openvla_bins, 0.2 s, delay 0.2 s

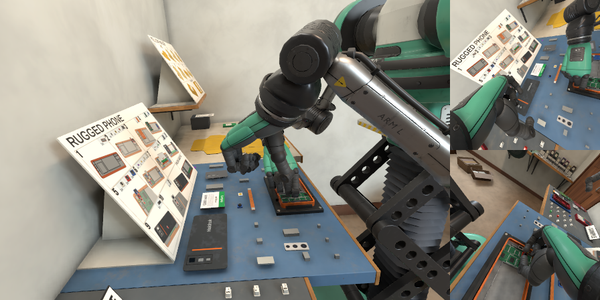R 170 114 614, 23 92 31, 0 32 -95, 1, tips 18 34 106, 18 57 108, 7 44 69, -10 41 61, -21 40 55. L 60 47 413, 19 89 42, 74 15 -65, 36, tips 15 -12 112, 15 -82 113, 6 -44 74, -10 -40 66, -22 -39 59. Base. Camera 349, -8 -94 -32

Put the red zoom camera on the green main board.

129 128 128 128 128 128 1 128 128 128 128 128 128 128 128 128 128 128 128 128 128 128 128 128 128 128 128 128 95 128 128 128 128 128 128 128 128 128 128 128 128 128 128 128 128 128 128
